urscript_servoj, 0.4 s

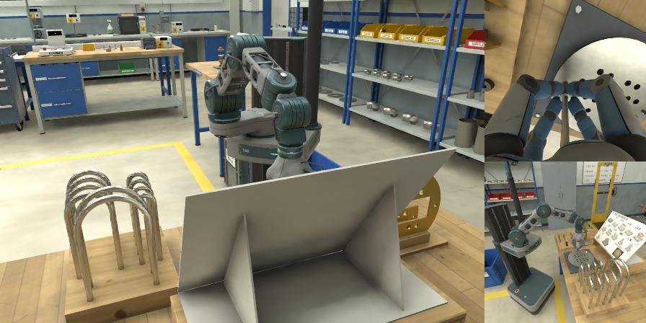R joints 29 -73 45 74 0 61 114, 552 247 69, 0 0 -100, 33 -94 0, 14, tips 0 -16 156, 16 0 155, 0 17 156, -17 0 156. Torso joints 578. Base. Camera 1393 470 561, -86 -35 -37, -37 93 -2
servoj([0.5124, -1.2698, 0.7833, 1.2925, -0.0005, 1.0671, 1.9889])
rq_move(233)
set_thumb([0.000, -0.016, 0.156])
set_index([0.016, 0.000, 0.155])
set_middle([0.000, 0.017, 0.156])
set_ring([-0.017, 0.000, 0.156])
set_torso([0.578])
set_base([0.000, 0.000, 0.0000])

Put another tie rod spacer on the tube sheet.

servoj([0.4627, -1.2152, 0.6525, 1.2496, -0.0023, 1.2409, 1.9857])
rq_move(195)
set_thumb([0.000, -0.029, 0.158])
set_index([0.029, 0.000, 0.157])
set_middle([0.000, 0.029, 0.156])
set_ring([-0.029, 0.000, 0.157])
set_base([0.000, 0.000, 0.0004])
